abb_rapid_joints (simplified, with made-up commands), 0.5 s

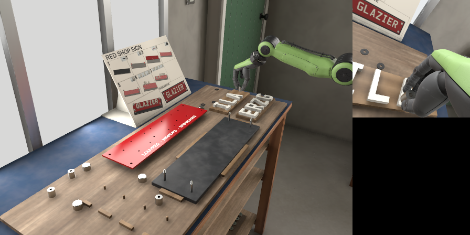R joints 49 18 54 -68 20, 707 -376 96, 0 0 -100, 86 -50 0, 10, tips 15 32 125, 24 57 126, 6 57 125, -10 43 56. Torso joints 739. Base. Camera 506 894 579, 33 -83 -45, -93 -37 1
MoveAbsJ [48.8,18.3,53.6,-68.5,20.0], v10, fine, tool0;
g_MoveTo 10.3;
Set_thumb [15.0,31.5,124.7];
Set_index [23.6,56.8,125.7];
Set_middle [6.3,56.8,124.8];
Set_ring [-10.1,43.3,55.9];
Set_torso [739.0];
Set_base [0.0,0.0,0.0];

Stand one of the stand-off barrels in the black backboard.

MoveAbsJ [48.9,18.1,53.5,-68.4,20.1], v300, fine, tool0;
g_MoveTo 0.0;
Set_thumb [17.1,40.5,122.4];
Set_index [22.6,50.1,122.9];
Set_middle [6.3,55.9,124.8];
Set_ring [-10.1,43.4,56.0];
Set_base [-46.9,-3.7,9.3];
